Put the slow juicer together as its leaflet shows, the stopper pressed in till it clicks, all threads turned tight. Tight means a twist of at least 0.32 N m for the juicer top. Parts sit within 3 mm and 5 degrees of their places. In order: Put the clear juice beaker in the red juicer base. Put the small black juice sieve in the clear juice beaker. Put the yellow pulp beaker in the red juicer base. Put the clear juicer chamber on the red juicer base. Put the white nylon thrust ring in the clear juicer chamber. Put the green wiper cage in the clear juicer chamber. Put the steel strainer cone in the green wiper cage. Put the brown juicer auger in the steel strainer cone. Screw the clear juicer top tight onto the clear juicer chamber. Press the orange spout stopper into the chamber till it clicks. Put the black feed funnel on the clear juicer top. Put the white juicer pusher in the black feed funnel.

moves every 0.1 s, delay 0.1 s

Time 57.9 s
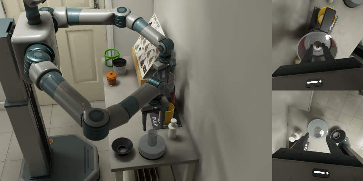C539 R520770507500600500404500473078e459701447 L538771591500600500419500442039e477688649

hold
hold
hold
L498500501500500500511
hold
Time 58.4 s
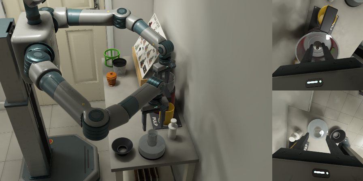C539 R520770507500600500404500473078e459701447 L538772591500600500419500442039e477689649

hold
hold
L499496501
L499491501
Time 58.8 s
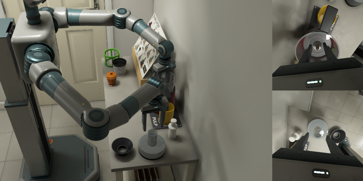C539 R520770507500600500404500473078e459701447 L538772591500600500419500442050e477689649

L499480501
L498468501
L498455501
L498445501
